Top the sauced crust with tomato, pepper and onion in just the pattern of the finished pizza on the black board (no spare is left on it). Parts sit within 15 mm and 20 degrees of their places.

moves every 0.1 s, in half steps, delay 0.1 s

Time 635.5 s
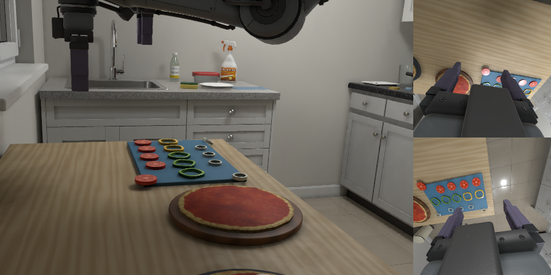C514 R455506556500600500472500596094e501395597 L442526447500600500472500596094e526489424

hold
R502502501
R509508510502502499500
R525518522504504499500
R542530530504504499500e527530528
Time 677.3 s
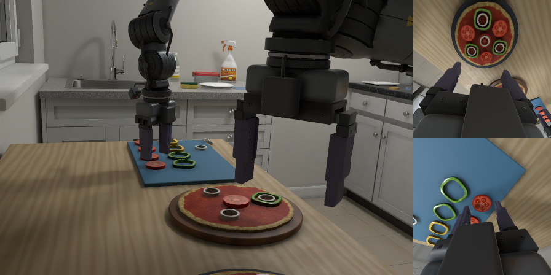C514 R472571494500600500445500417057e484446542 L524540358500600500417500556094e609505369

R502528501499500498500
R500522500
R498514501
R500508500
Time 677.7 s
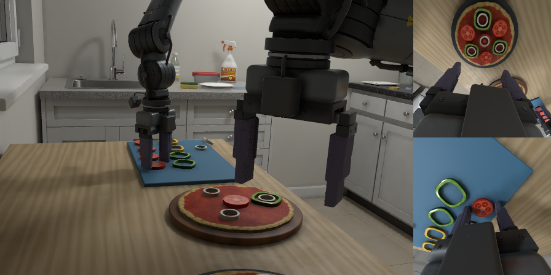C514 R472577494501600500445500417057e485450541 L524540358500600500417500556094e609505369

hold
R500500500
R500500500500500500492
hold
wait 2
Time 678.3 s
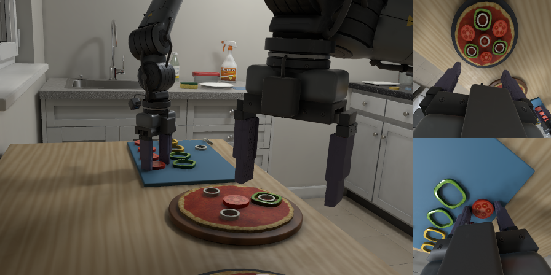C514 R472578494501600500445500417057e485450540 L524540358500600500417500556094e609505369

hold
hold
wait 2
R499482498
R505462495500502500500
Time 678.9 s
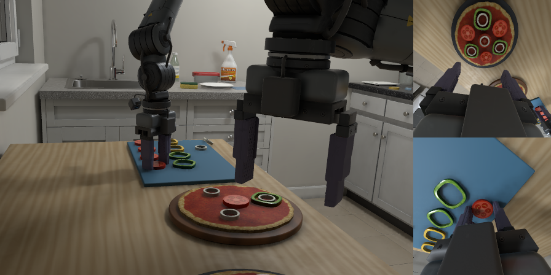C514 R472577494501600500445501417049e485450540 L524540358500600500417500556094e609505369

R520452476500508500500
R538454452500516500500e492486494
R553468431500520500500e485500471
R562484420500522500500e484518452
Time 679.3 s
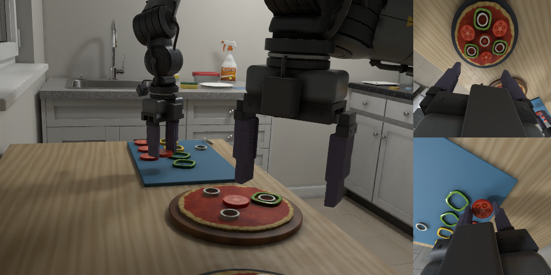C514 R478567487500600500438500422049e484446541 L524540358500600500417500556094e609505369

R569494414500524500500e484528438
R569500414500524500500
R569500414500524500500
R569500414500524500500
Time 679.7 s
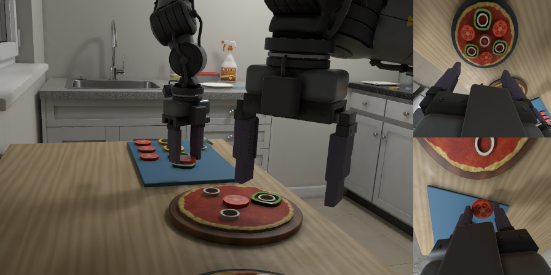C514 R493566468500600500425500434049e481452529 L524540358500600500417500556094e609505368

R567500414500524500500
R567500414500524500500e506538413
R568500416500524500500e512536409
R569500414499526498500e519536407
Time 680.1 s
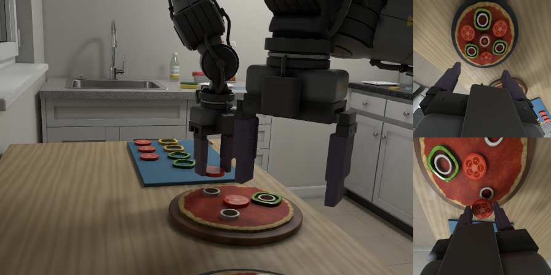C514 R508566448500600500414500449049e481461511 L524540358500600500417500556094e609505368

R569502414500526500500
R566502417500524500500
R559506429500520500500
R544508444500518500500
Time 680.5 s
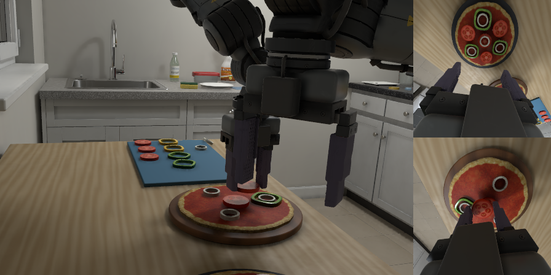C514 R523567429500600500406500466049e487469491 L524540358500600500417500556094e609505368

R529512465
R515514481
R504510493
R499506498
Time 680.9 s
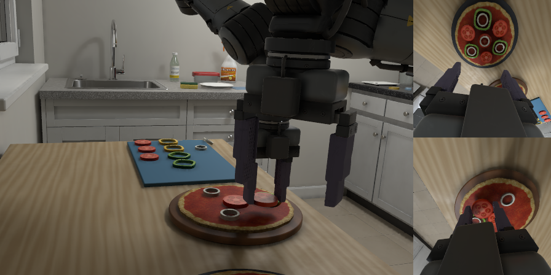C514 R529569422500600500404500472049e492474481 L524540358500600500417500556094e609505368

hold
R501500502
hold
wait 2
R500512500
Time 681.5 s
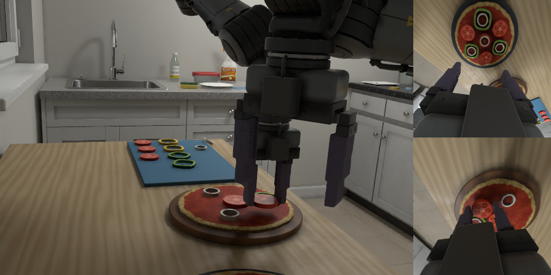C514 R529570423500600500404500472049e493474481 L524540358500600500417500556094e609505369

R500524500
R500522500
R499514498500500500504
R500508500
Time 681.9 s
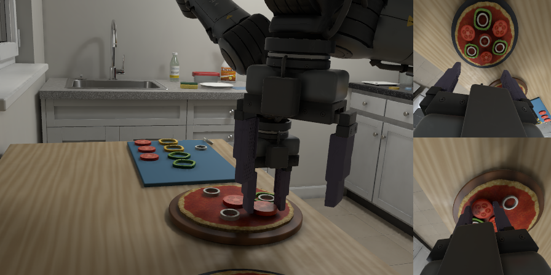C514 R529573423500600500404500472049e494476481 L524540358500600500417500556094e609505369

hold
R500500500
hold
hold
hold
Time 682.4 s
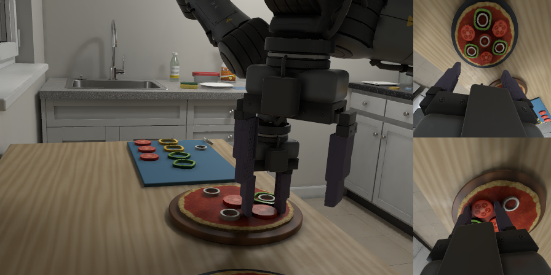C514 R529574422500600500404500472053e494476481 L524540358500600500417500556094e609505369

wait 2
R499480502
R493462510e481480507
R471462537e467472537
R451472568500500500504e460472572
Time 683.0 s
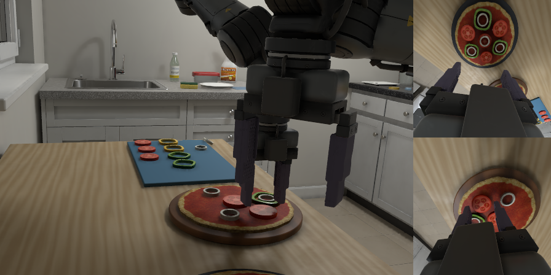C514 R527569424500600500404500472053e492474482 L524540358500600500417500556094e609505369

R440486588e462472592
R436496591e470472598
R436498589e479470600
R436500589e485468600
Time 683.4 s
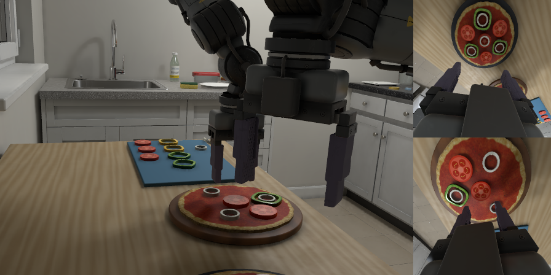C514 R514566443500600500404500472057e484467501 L524540358500600500417500556094e609506369

R436500591e493466598
R436500591e500464596
R435500591e505462592
R434502590
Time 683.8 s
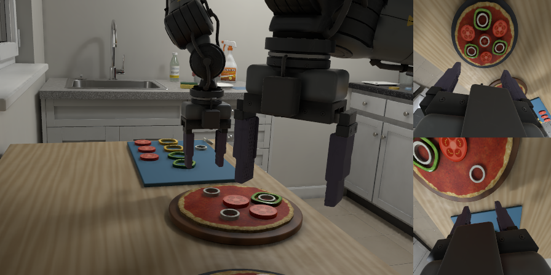C514 R500566464500600500404500472057e482460523 L524540358500600500417500556094e609505369

R436500589
R436500591
R435500591
R436500591e521466559
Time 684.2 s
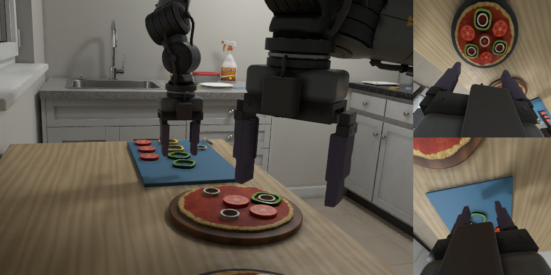C514 R485566484500600500404500472057e486452542 L524540358500600500417500556094e609505369

R436502589501502502500
R435504587
R445510578500500500500
R454514563
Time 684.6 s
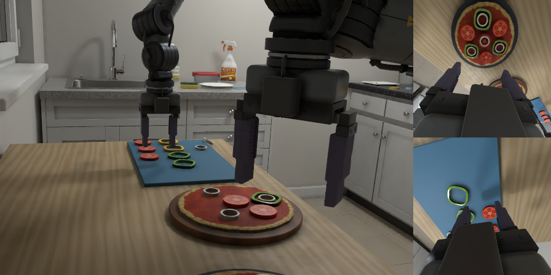C514 R471567504500600500404500473057e491446553 L524540358500600500417500556094e609505369

R472518539
R487520520
R498514507
R500506500
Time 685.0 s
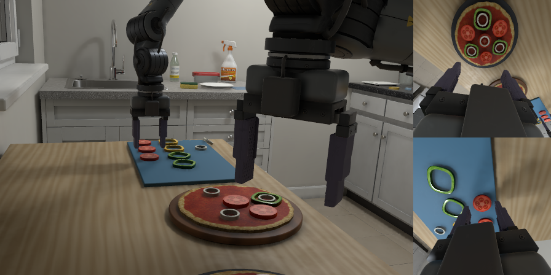C514 R466571511500600500404500472057e493447555 L524540358500600500417500556094e609505369

hold
hold
R500500500
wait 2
R500514500
R501526502
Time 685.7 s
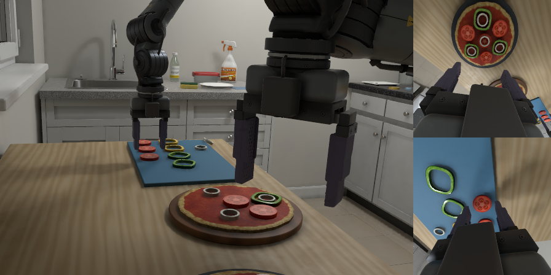C514 R466571511500600500404500472057e493447555 L524540358500600500417500556094e609505368

R502528499
R502522499e494508487
R500514500
R498506501
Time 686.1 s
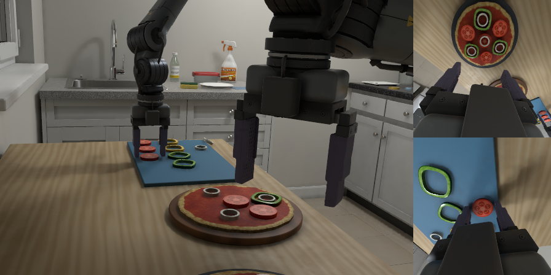C514 R466577511500600500404500473057e492450552 L524540358500600500417500556094e609505368

hold
hold
R500500500500500500492
hold
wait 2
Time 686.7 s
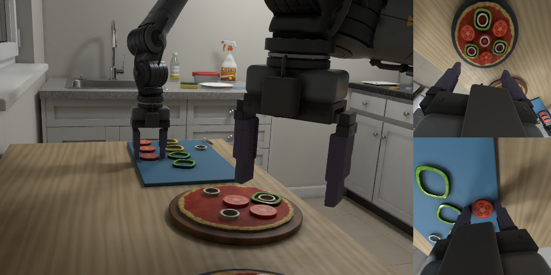C514 R466578512500600500404500472057e492450552 L524540358500600500417500556094e609505369

hold
hold
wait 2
R501480498
R506458492
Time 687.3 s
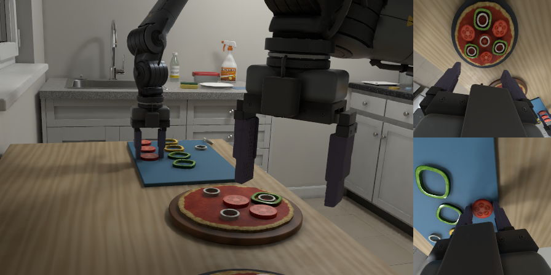C514 R466577511500600500404500472049e492450552 L524540358500600500417500556094e609505369

R525450470
R549456445
R564472426
R571488420e481512468
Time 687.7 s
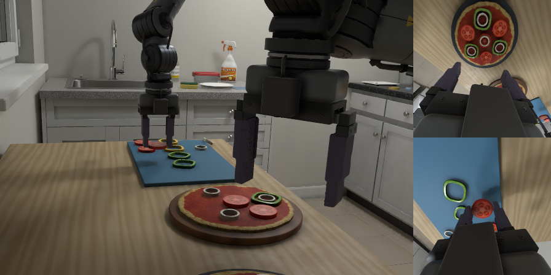C514 R473567503500600500404499473049e492446555 L524540358500600500417500556094e609505369

R576496416e474518453
R574498417
R574500417
R574500417
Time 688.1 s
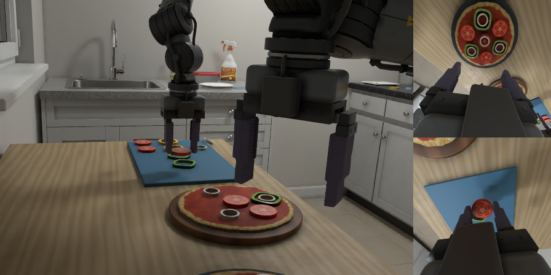C514 R490566484500600500404500473049e488451546 L524540358500600500417500556094e609505368

R574502417
R574500417e484538415
R574500417500498500500
R571502420
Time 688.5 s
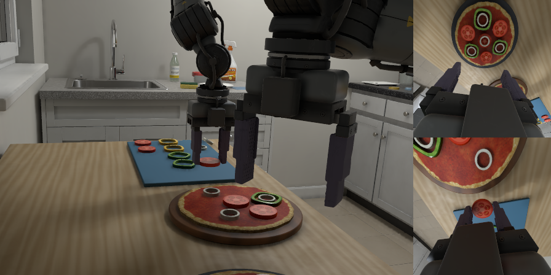C514 R506566465500600500404500472049e484459529 L524540358500600500417500556094e609505368

R565506428
R553508439
R536512459
R519514480
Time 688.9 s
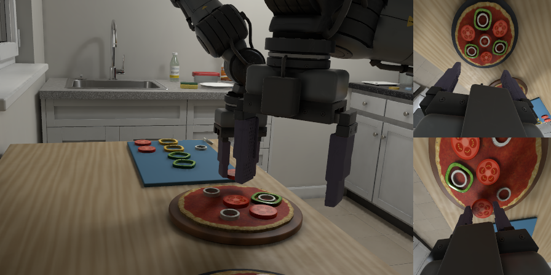C514 R520568450500600500404500472049e485468511 L524540358500600500417500556094e609506368

R507510494
R502506499
hold
hold
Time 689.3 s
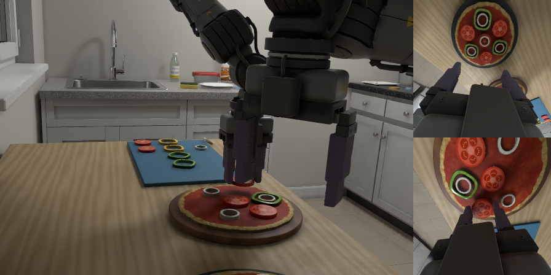C514 R521570449500600500404500472049e486471507 L524540358500600500417500556094e609506368

hold
hold
R499512498e501500496
R499524498e504504493
R500524500
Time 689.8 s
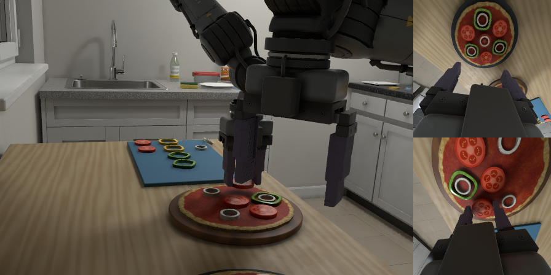C514 R521571449500600500404500472049e486471507 L524540358500600500417500556094e609505368

R500516500500500500504
hold
hold
R500500500
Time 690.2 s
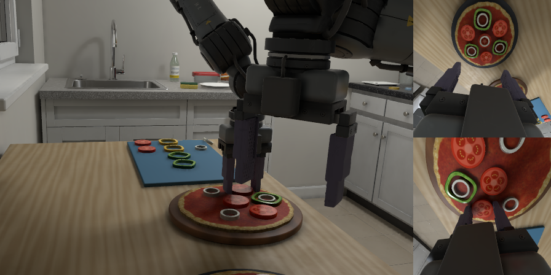C514 R521574448500600500404500472051e487472507 L524540358500600500417500556094e609505369

hold
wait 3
R501482502
R496466507500502500500
R480464533500510500500
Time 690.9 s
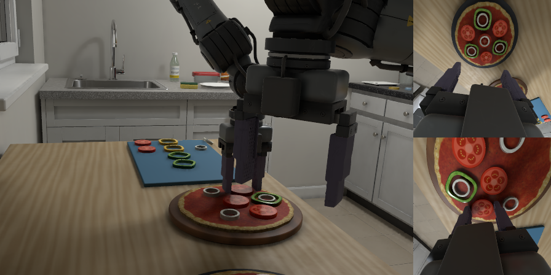C514 R521573449500600500404500472053e487471507 L524540358500600500417500556094e609505369

R466470564500518500511
R458482585500524500500
R453492590500528500500e504464603
R452498593499530498500e512460601
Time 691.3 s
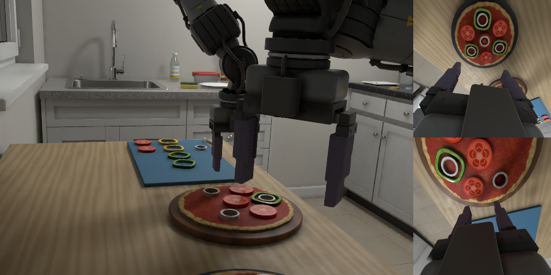C514 R515566461500600500401500484060e485466522 L524540358500600500417500556094e609505369

R452500593499530498500
R452500593500528500500
R452502593500528500500
R450502593500528500500
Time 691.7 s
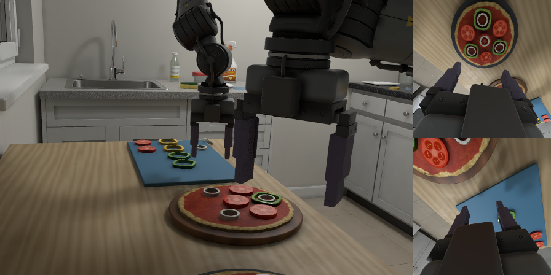C514 R504566482500600500400500507064e490457545 L524540358500600500417500556094e609505369

R450500593500528500500
R452502593500528500500e535464559
R453506590500528500500e532468547
R458510579500526500500
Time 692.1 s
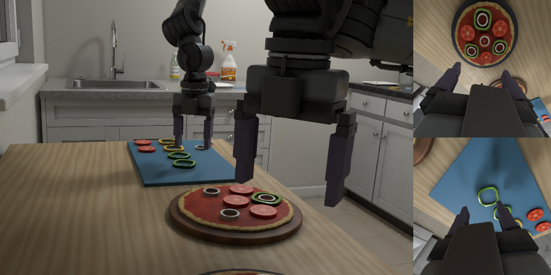C514 R493566503500600500404500528064e498449561 L524540358500600500417500556094e609505369

R468514561500522500500
R481518537500512500500
R490518517
R497512505
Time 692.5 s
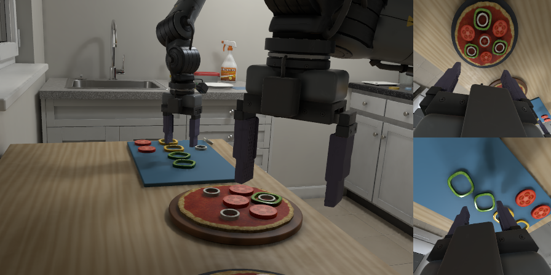C514 R486569516501600499410501543064e503446567 L524540358500600500417500556094e609505369

R500506500
hold
hold
hold
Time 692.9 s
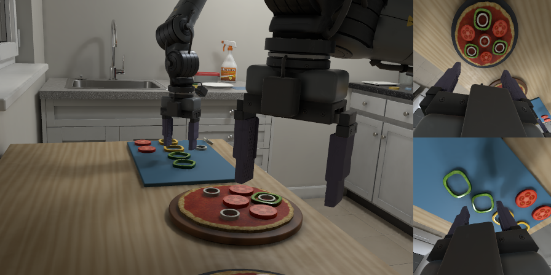C514 R485571517501600499410501543064e503447566 L524540358500600500417500556094e609505369

R498514501502500501500
R499526502
R501528502
R500522500500498500497
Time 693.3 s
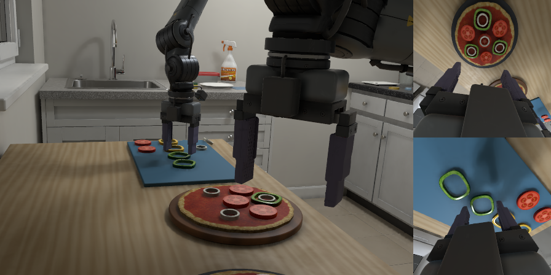C514 R485575517500600501410500543064e502449565 L524540358500600500417500556094e609505369

R500514500500498500496
R500508500
hold
hold
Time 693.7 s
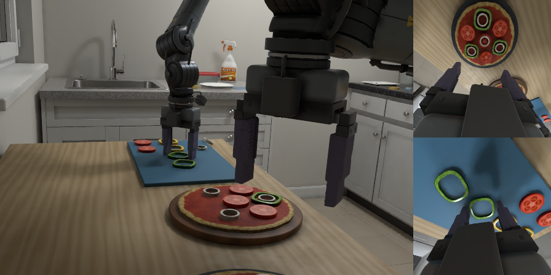C514 R485578518500600501409500542060e502451563 L524540358500600500417500556094e609505368

R500500500500500500497
hold
R500500500500500500497
hold
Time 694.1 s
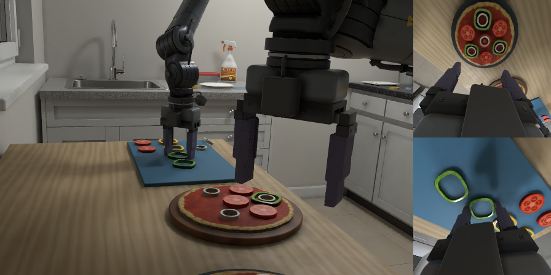C514 R485578518500600501409500542056e502451563 L524540358500600500417500556094e609505369

R499496498
R499480498
R501464496500502500497
R509456473500502500496
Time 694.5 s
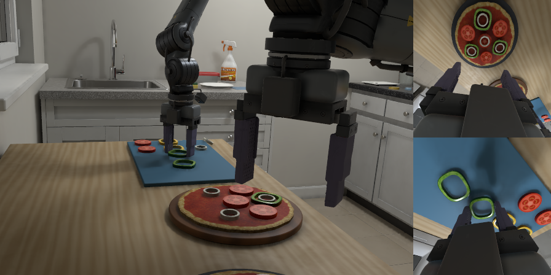C514 R485575517500600501409500542054e502450564 L524540358500600500417500556094e609505369

R517454441500500500508e482490488
R523468414500500500500e467508464
R528484402500502500508e459524445
R533494397e457534431
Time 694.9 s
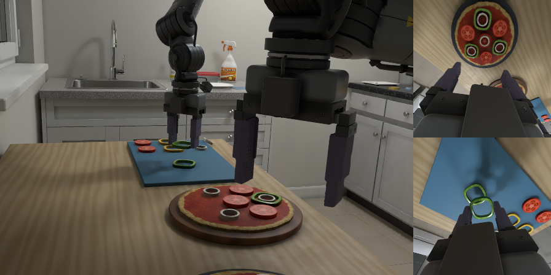C514 R489566503500600500410500543052e499449562 L524540358500600500417500556094e609505368

R532498393500502500500e457536423
R530500394
R531502396500502500500
R531502398
